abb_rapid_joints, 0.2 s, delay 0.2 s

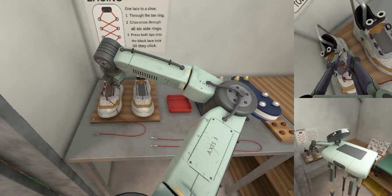R joints 64 101 -72 116 77 -82 -77, 782 -39 158, 59 -5 -80, -61 -69 -40, 22. Torso joints 599. Base. Head -17 41. Camera 237 -25 517, 72 -22 -66, -29 -96 0
MoveAbsJ [63.6,101.4,-72.1,116.0,76.8,-82.1,-77.4], vmax, fine, tool0;
g_MoveTo 22.1;
Set_torso [599.4];
Set_base [0.0,0.0,0.0];
Set_head [-17.1,41.3];

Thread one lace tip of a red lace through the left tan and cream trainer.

MoveAbsJ [64.8,95.0,-68.8,116.3,75.4,-82.6,-45.4], vmax, fine, tool0;
Set_base [-0.1,0.0,0.0];
